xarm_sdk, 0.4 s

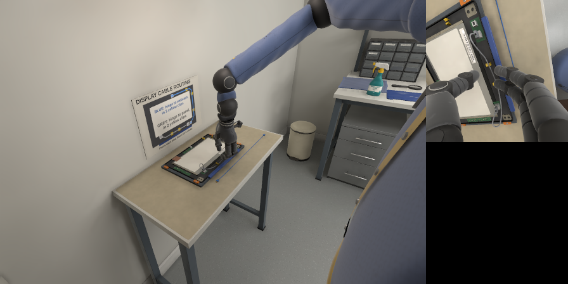R 729 -288 886, 18 -12 -98, -95 23 -20, 30, tips 0 -48 176, 15 4 174, -15 4 174. Base. Camera 164 330 1468, 61 -59 -52, -72 -70 -5
arm.set_servo_cartesian([728.7, -287.8, 885.6, -168.2, -4.1, -104.2])
arm.set_gripper_position(166)
arm.move_thumb(0.0, -48.3, 176.3)
arm.move_index(15.2, 3.8, 173.7)
arm.move_middle(-15.2, 4.1, 173.9)
base.move(0.0, 0.0, 0.0)

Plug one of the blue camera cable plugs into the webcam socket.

arm.set_servo_cartesian([715.1, -276.9, 882.0, -167.1, -7.1, -119.6])
arm.move_thumb(0.0, -48.2, 177.0)
arm.move_index(15.2, 3.5, 173.6)
arm.move_middle(-15.2, 4.2, 173.8)
base.move(0.0, 0.1, 0.0)
